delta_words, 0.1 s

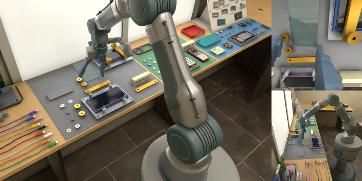R -121 730 891, -1 100 0, 93 1 36, 90. Base. Camera 760, 4 68 73, 100 -6 0

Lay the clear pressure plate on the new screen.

R left 8 up 3 away 13 tipaway 1 ccw 2 tipright 2 open 1
